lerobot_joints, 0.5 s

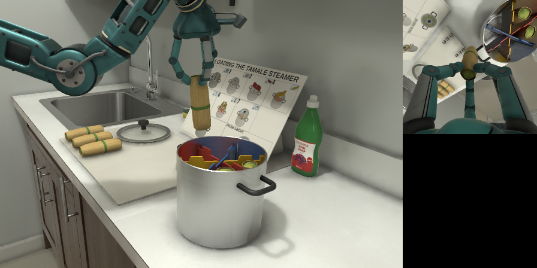R joints 87 62 82 37 -107 151, 184 -553 291, 9 -6 -99, -82 57 -11, 25, tips 0 -23 151, 14 8 150, -20 11 151. Torso joints 738. Camera -593 -561 449, 94 0 -35, 1 -100 2
{"j1.pos": 87.0, "j2.pos": 61.7, "j3.pos": 82.4, "j4.pos": 36.8, "j5.pos": -107.5, "j6.pos": 150.8, "grip.pos": 17, "thumb_x.pos": 0.0, "thumb_y.pos": -22.7, "thumb_z.pos": 151.1, "index_x.pos": 14.3, "index_y.pos": 8.3, "index_z.pos": 150.3, "middle_x.pos": -19.7, "middle_y.pos": 11.4, "middle_z.pos": 151.4, "t1.pos": 738.3}

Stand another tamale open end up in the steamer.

{"j1.pos": 93.3, "j2.pos": 69.8, "j3.pos": 65.3, "j4.pos": 30.0, "j5.pos": -99.6, "j6.pos": 156.4, "grip.pos": 7, "thumb_x.pos": -1.0, "thumb_y.pos": -2.9, "thumb_z.pos": 141.3, "index_x.pos": 6.3, "index_y.pos": 2.3, "index_z.pos": 146.0, "middle_x.pos": 0.3, "middle_y.pos": -9.6, "middle_z.pos": 136.4, "t1.pos": 738.3}
